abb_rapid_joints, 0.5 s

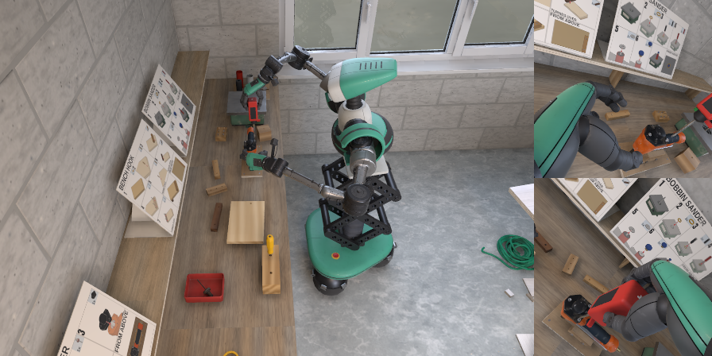R joints 127 36 -83 99 85 -89 54, 513 -61 1175, 1 -3 -100, 98 18 0, 34, tips 24 24 124, 20 75 126, 3 72 126, -13 66 121, -28 68 109. L joints 83 81 -71 118 121 -28 40, 511 148 1073, -3 -91 -42, -100 3 0, 70, tips 15 -4 124, 24 -89 125, 7 -89 125, -10 -40 66, -21 -39 60. Torso joints 215. Base. Camera 472 1571 2256, -1 -73 -69, -100 3 -3
T_ROB_R: MoveAbsJ [127.3,35.6,-83.0,99.0,85.5,-88.5,53.6], vmax, fine, tool0;
T_ROB_R: g_MoveTo 34.3;
T_ROB_R: Set_thumb [24.2,24.3,124.2];
T_ROB_R: Set_index [20.3,74.6,125.9];
T_ROB_R: Set_middle [3.4,72.5,125.8];
T_ROB_R: Set_ring [-12.8,65.8,121.4];
T_ROB_R: Set_little [-28.0,68.3,109.1];
T_ROB_L: MoveAbsJ [82.9,80.5,-70.6,117.6,120.9,-28.1,40.4], vmax, fine, tool0;
T_ROB_L: g_MoveTo 69.9;
T_ROB_L: Set_thumb [14.7,-4.3,124.1];
T_ROB_L: Set_index [23.7,-89.4,125.5];
T_ROB_L: Set_middle [6.7,-89.0,125.2];
T_ROB_L: Set_ring [-9.5,-39.6,65.6];
T_ROB_L: Set_little [-21.1,-38.7,59.6];
Set_torso [214.5];
Set_base [0.0,0.0,0.0];

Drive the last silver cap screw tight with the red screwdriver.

T_ROB_R: MoveAbsJ [126.7,36.0,-83.8,101.0,84.1,-88.6,54.2], vmax, fine, tool0;
T_ROB_R: g_MoveTo 18.9;
T_ROB_R: Set_thumb [20.9,61.9,107.9];
T_ROB_R: Set_index [20.0,47.9,117.8];
T_ROB_R: Set_middle [4.5,59.6,121.6];
T_ROB_R: Set_ring [-12.0,61.4,120.0];
T_ROB_R: Set_little [-27.9,68.2,109.1];
T_ROB_L: MoveAbsJ [82.8,80.6,-70.6,117.7,120.9,-28.1,40.3], vmax, fine, tool0;
T_ROB_L: g_MoveTo 70.0;
T_ROB_L: Set_thumb [14.6,-3.9,124.2];
T_ROB_L: Set_index [23.6,-88.7,124.8];
T_ROB_L: Set_middle [6.7,-89.1,125.2];
T_ROB_L: Set_ring [-9.6,-39.7,65.4];
T_ROB_L: Set_little [-20.9,-38.6,59.5];
Set_base [0.1,0.0,0.0];
